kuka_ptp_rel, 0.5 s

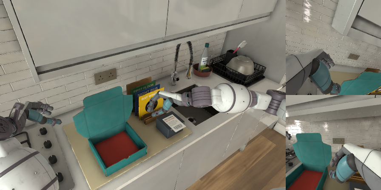R joints 89 34 -71 116 34 -59 92, 714 118 202, 15 61 -78, 98 4 22, 12, tips 22 43 152, 30 74 154, 6 78 154. L joints 66 45 10 75 74 -86 23, 798 557 298, 17 -75 -64, -98 -22 0, 70, tips 21 -13 154, 30 -103 155, 6 -104 155. Torso joints 490. Camera 128 511 837, 69 -39 -60, -48 -88 2

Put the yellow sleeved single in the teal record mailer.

R: PTP_REL {A1 1.08, A2 9.56, A3 2.10, A4 -5.82, A5 13.89, A6 13.23, A7 -9.66}
R: GRIP(20.1)
R: SET_thumb({thumb_x -2.2, thumb_y -12.2, thumb_z 3.3})
R: SET_index({index_x 0.0, index_y 9.4, index_z 2.6})
R: SET_middle({middle_x -1.0, middle_y 2.5, middle_z 2.2})
L: PTP_REL {A1 0.04, A2 0.01, A3 -0.01, A4 0.05, A5 -0.01, A6 -0.02, A7 0.05}
